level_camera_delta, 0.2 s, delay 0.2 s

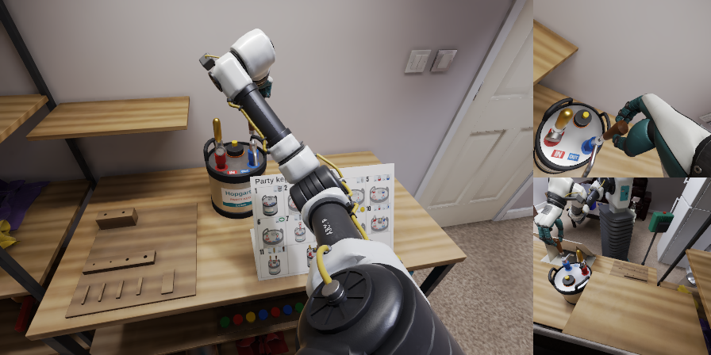R -37 315 689, -1 99 13, 2 -13 99, 21, tips 15 29 124, 24 65 125, 7 65 125, -10 43 56, -22 42 51. Base. Head -56 38. Camera 699, 1 63 78, 100 -2 0

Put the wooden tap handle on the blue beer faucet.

R503511506501501500485t500508498i499496499m500496499r500500500l500500500 B500500500
